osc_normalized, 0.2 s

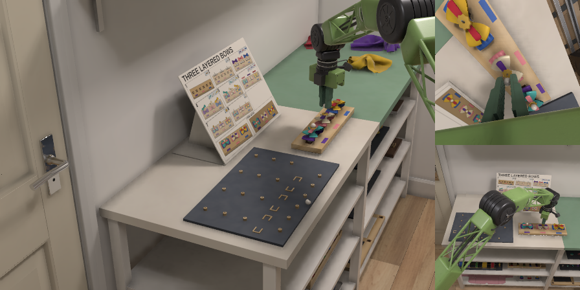R 1010 -326 84, 0 -1 -100, -100 -9 0, 13. Base. Camera -347 1029 910, 74 -50 -45, -58 -82 -3

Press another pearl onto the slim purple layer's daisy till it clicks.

[-0.002, -0.009, -0.044, 0.000, 0.000, 0.000, 1.00, 0.000, 0.000, 0.000]
